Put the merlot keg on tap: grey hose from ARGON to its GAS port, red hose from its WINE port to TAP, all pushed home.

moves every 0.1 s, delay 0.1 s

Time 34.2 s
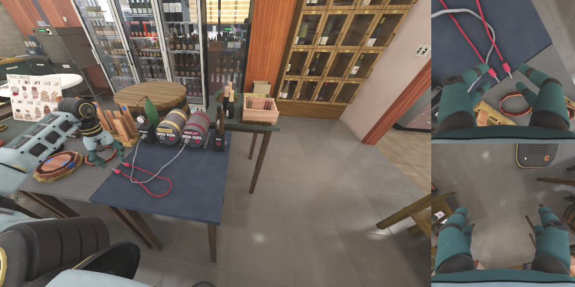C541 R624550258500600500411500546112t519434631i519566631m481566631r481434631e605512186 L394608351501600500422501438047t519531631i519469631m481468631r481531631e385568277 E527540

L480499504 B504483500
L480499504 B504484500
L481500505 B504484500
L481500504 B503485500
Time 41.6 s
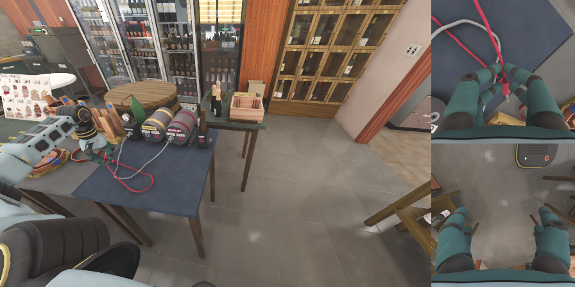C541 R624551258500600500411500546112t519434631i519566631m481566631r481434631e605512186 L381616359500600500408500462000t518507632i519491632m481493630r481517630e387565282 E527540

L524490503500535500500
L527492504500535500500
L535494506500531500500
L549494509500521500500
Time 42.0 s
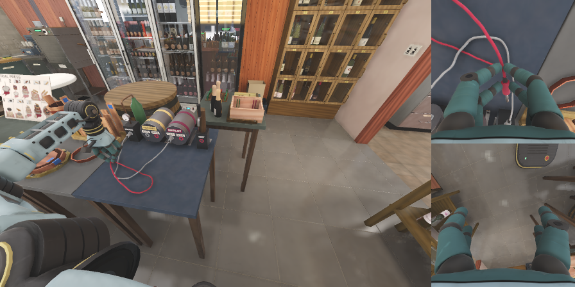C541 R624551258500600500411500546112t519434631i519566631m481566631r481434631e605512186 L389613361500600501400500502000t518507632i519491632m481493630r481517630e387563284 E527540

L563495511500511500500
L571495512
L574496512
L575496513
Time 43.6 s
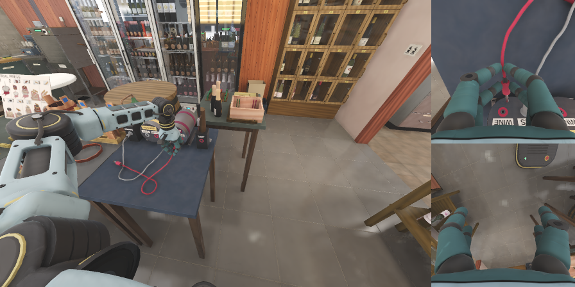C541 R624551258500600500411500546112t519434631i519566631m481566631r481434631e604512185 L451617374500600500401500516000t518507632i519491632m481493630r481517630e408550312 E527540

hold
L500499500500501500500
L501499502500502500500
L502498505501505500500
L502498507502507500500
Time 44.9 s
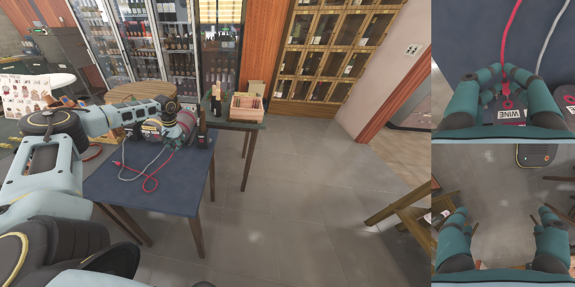C541 R624551258500600500411500546112t519434631i519566631m481566631r481434631e604512185 L453617380500600502404499528000t518507632i519491632m481493630r481517630e411550315 E527540

L501499508
L501499507
hold
hold
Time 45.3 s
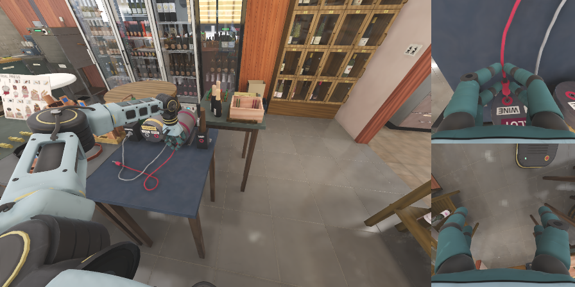C541 R624551258500600500411500546112t519434631i519566631m481566631r481434631e604512185 L453617383500600502404499527000t518507632i519491632m481493630r481517630e414550316 E527540

L500499500
hold
hold
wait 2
L501499504
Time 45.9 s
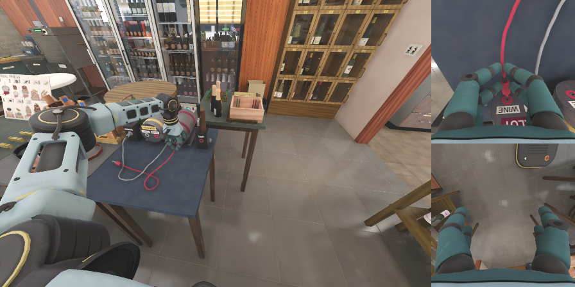C541 R624551258500600500411500546112t519434631i519566631m481566631r481434631e604512185 L453617383500600502404499527000t518507632i519491632m481493630r481517630e415550317 E527540

L502499508
L502499512
L502499513
L502499514
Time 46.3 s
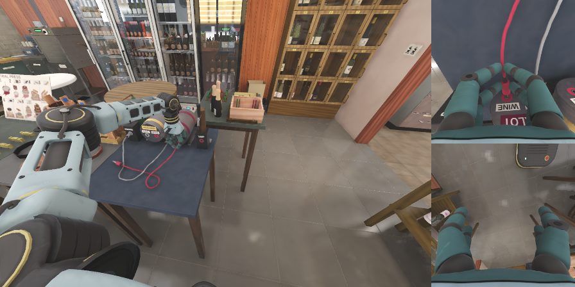C541 R624551258500600500411500546112t519434631i519566631m481566631r481434631e604512186 L454617386500600502404499527000t518507632i519491632m481493630r481517630e417550318 E527540

L502499514
L502499514
L502499513
L502499509
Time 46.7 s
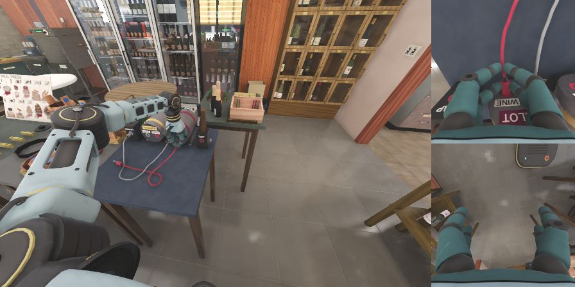C541 R624551258500600500411500546112t519434631i519566631m481566631r481434631e604512187 L455617390500600502404499527000t518507632i519491632m481492630r481517630e422550321 E527540

L501499506
hold
hold
hold
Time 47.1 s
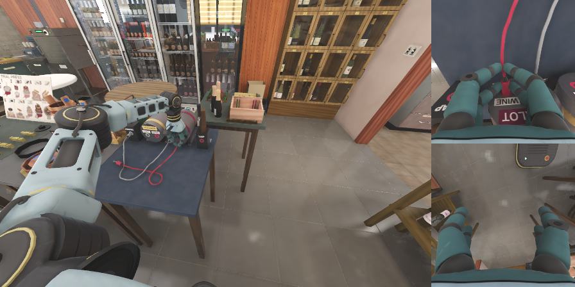C540 R624551258500600500411500546112t519434631i519566631m481566631r481434631e605512187 L455617391500600501404499527000t518507632i519491632m481492630r481517630e423551322 E527540

L500499501
L500499497
L499499497
hold
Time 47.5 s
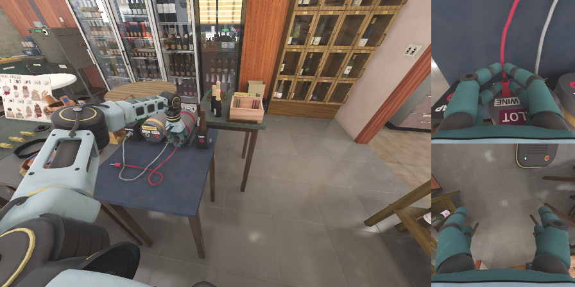C541 R624551258500600500411500546112t519434631i519566631m481566631r481434631e604512186 L455617390500600502404499527000t518507632i519491632m481493630r481517630e422550321 E527540

hold
hold
hold
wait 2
L500498498
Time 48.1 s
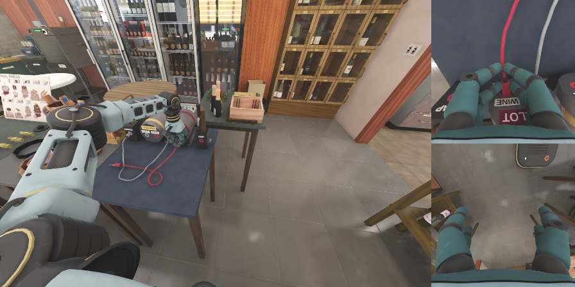C541 R624551258500600500411500546112t519434631i519566631m481566631r481434631e604512185 L454617389500600503404499527000t518507632i519491632m481492630r481517630e420550320 E527540

L500498497
hold
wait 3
Le500507501
Le499513501
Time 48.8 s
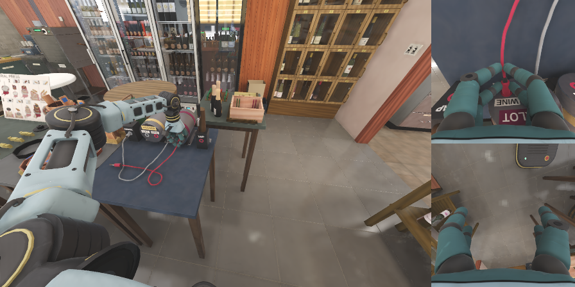C541 R623551258500600500411500546112t519434631i519566631m481566631r481434631e604512185 L454617389500600503404499527000t518507632i519491632m481493630r481517630e420550319 E527540

Le497520500
Le497522499
Re500499502 Le499523500
Le501524500
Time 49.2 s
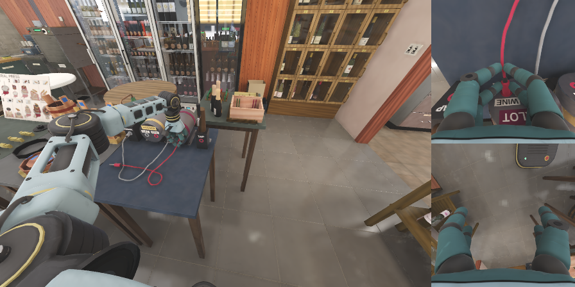C541 R623550258500600500411500546112t519434631i519566631m481566631r481434631e604512185 L454617388500600503404499528000t518507632i519491632m481493630r481517630e419555319 E527540

Le502527500
Le503525499
Le505526499
Le506524499
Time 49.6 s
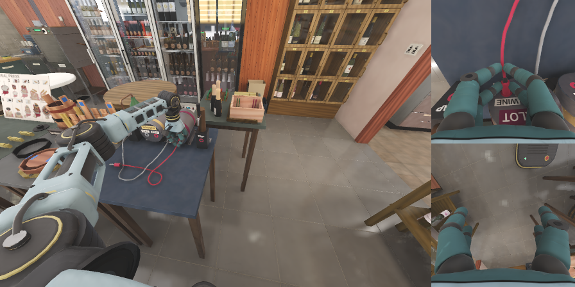C541 R623550258500600500411500546112t519434631i519566631m481566631r481434631e604512185 L454616388500600502404499528000t518507632i519491632m481493630r481517630e419562319 E527540

Lt500478486i500532478m500528481r500470484
Lt500497495i500511492m500508494r500488494
L500498497500500500500t500517499i500486499m500484500r500508500
Lt500522500i500477500m500477501r500514501
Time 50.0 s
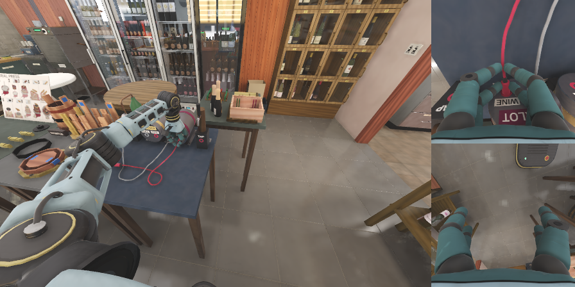C541 R623550258500600500411500546112t519434631i519566631m481566631r481434631e604512185 L454617388500600503404499527001t518508631i519491631m481492630r481517630e420568318 E527540

L500493495t500524500i500474500m500475501r500516501
L499486493t500512500i500485500m500485501r500510501
L493477483t500503500i500495500m500495500r500504500
L483471468
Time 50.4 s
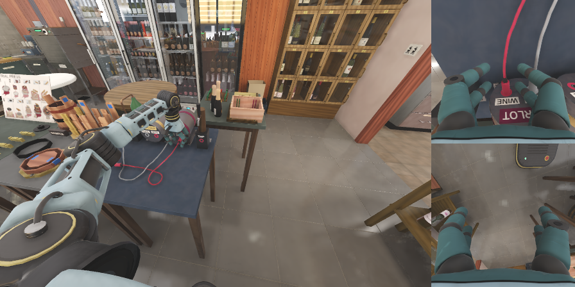C541 R624550258500600500411500546112t519434631i519566631m481566631r481434631e604512185 L454615388500600503404499528047t518532631i519469631m481469631r481531631e419568319 E527540

L474472456500495499500
L468478452500487499500
L465487457499478499500
L464493467498472500500
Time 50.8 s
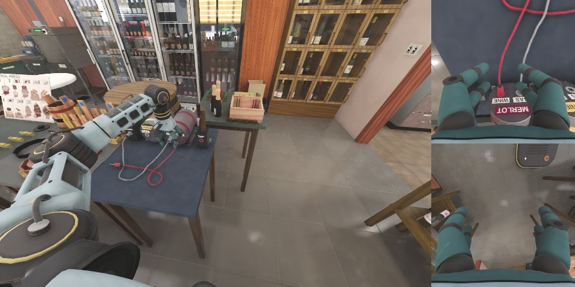C541 R623550258500600500411500546112t519434631i519566631m481566631r481434631e604512185 L447606376501600504403500523046t518531631i519469631m481469631r481532631e406564310 E527540

L464497477498469500500
L465499485498468500500
L465501490498468499500
L465501493499467499500
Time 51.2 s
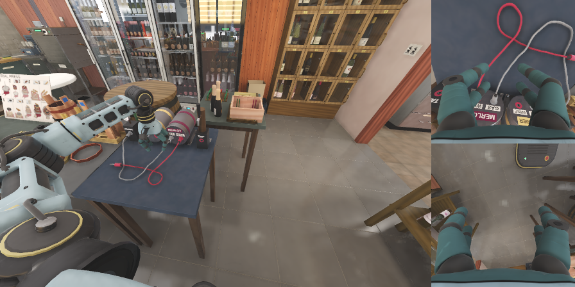C541 R624550258500600500411500546112t519434631i519566631m481566631r481434631e604512186 L436604367500600503401500489046t518531631i519469631m481469631r481532631e396559301 E527540

L466502495499467500500
L467502496499467500500
L468502497499468500500
L468502497500468500500
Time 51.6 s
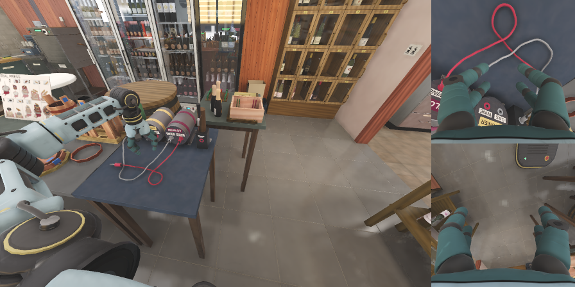C541 R624550258500600500411500546112t519434631i519566631m481566631r481434631e604512186 L424605366500600501412500452046t518531631i519469631m481469631r481532631e393556295 E527540

L467502497500467500500
L467503497500467500500
L471503497500472500500
L478502498500479500500
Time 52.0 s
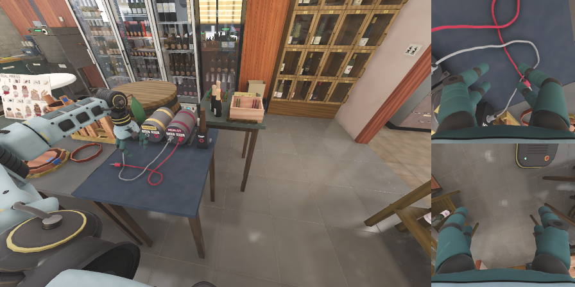C541 R624550258500600500411500546112t519434631i519566631m481566631r481434631e604512186 L413606365500600500437500422046t518531631i519469631m481469631r481532631e390553292 E527540

L483502498500485500500
L487501498500489500500e500489497
L484503495500489499500e501474496
L485502496500489500500e507456498
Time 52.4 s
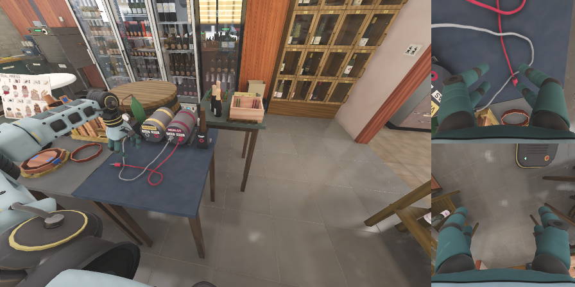C541 R624550258500600500411500546112t519434631i519566631m481566631r481434631e604512186 L406607365500600500455500411046t518531631i519469631m481469631r481532631e390551290 E527540

L483504497500486500500e517441503
L478508499500480500500e528438513
L472515500500478500500e527455516
L468520499500479500500e518479514
